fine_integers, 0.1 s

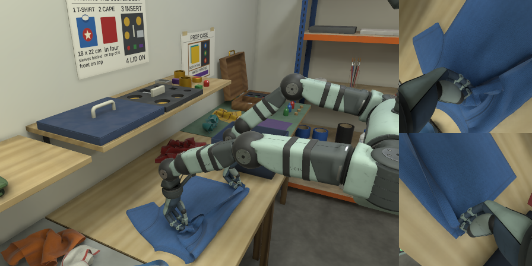R 522 -144 28, -67 0 -74, 74 3 -67, 0, tips 9 39 102, 19 44 105, 3 48 106, -10 41 102. L 586 155 30, -67 0 -74, -74 -1 67, 0, tips 12 -41 101, 20 -47 105, 4 -48 106, -10 -42 102. Base. Camera 146 841 693, 45 -80 -39, -87 -49 0
52209,-14399,2799,-17637,-18115,6878,0,941,3911,10214,1930,4396,10466,251,4812,10554,-1047,4126,10244,58570,15468,3006,18028,-17875,-6873,0,1205,-4099,10129,2000,-4674,10530,364,-4826,10559,-1041,-4237,10244,0,0,0

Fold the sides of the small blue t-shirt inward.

52219,-14393,2803,-17636,-18119,6878,793,1241,2511,10414,1830,5496,10566,351,5512,10554,-1047,5526,10244,58554,15449,3023,18027,-17875,-6875,878,1305,-2499,10429,1900,-5474,10530,364,-5526,10559,-1041,-5437,10244,-18,-18,-2
